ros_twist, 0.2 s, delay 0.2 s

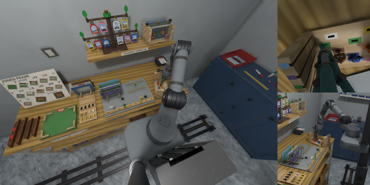R 547 -341 61, 16 -4 -99, -96 -22 -15, 12. Camera 5 146 863, 51 -18 -84, -34 -94 0

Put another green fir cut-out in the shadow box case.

twist: {linear: {x: 0.000, y: -0.002, z: 0.002}, angular: {x: 0.00, y: 0.00, z: 0.00}}
gripper: {position: 0.026}
